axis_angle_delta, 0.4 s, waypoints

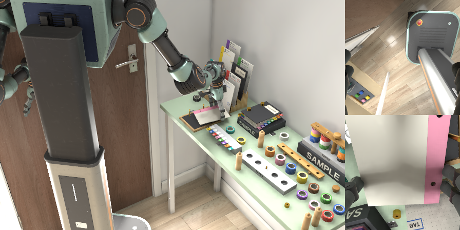R 414 -495 42, 7 -9 -99, 90 43 2, 100, tips 0 -60 146, 12 57 147, -12 57 147. L 140 242 139, -1 1 -100, -2 -100 -1, 126, tips 0 75 145, 12 -74 147, -12 -74 147. Base. Camera -1242 -590 1206, 80 15 -58, 17 -98 -2

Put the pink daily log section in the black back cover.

right position: -1.8 1.6 4.0; rotation: 0.71 0.51 -0.49 7.3; gripper: 8.5; thumb: 0.0 1.5 0.1; index: 0.0 -1.3 0.1; middle: 0.0 -1.3 0.1
left position: 0.0 0.0 0.0
base: 0.0 0.0 0.0
